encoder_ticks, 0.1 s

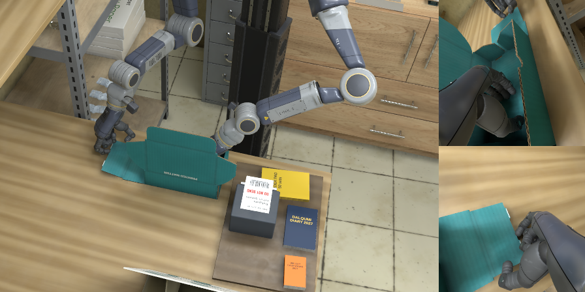R joints -37 10 42 83 -9 -68 35, 474 -192 870, -12 31 -94, 79 -54 -28, 31, tips 16 17 107, 15 82 110, 6 44 74, -10 40 66, -22 39 60. L joints 46 54 -121 85 41 -25 6, 428 61 867, 9 4 -99, -51 86 -1, 39, tips 13 -19 124, 20 -73 124, 4 -73 125, -12 -75 122, -27 -76 109. Torso joints 748. Base. Camera 1413 524 2174, -62 -26 -74, -45 89 6
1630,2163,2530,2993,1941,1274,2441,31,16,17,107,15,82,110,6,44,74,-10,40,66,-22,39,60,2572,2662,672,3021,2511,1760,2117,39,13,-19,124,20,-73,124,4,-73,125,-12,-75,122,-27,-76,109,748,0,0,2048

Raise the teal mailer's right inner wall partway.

1644,2173,2536,3013,1993,1238,2403,27,16,17,107,17,73,107,6,44,74,-10,40,66,-21,39,60,2568,2653,661,2995,2513,1778,2109,24,15,-25,123,20,-71,125,4,-73,124,-12,-74,122,-27,-76,109,747,0,0,2048
